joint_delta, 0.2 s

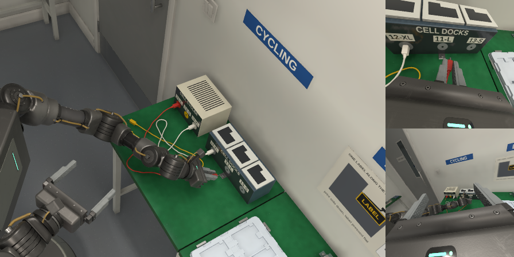R joints 110 48 -44 142 -56 -9 -31, 394 -83 553, 52 85 -7, 85 -52 -4, 110. L joints 48 23 -48 82 3 -72 -121, 765 272 70, 79 28 -55, 34 -94 0, 13. Torso joints 678. Base. Camera 529 -609 1486, 8 61 -79, 99 5 14

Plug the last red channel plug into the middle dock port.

R500500500500500501499500 L549473430404571468543487 B500500500
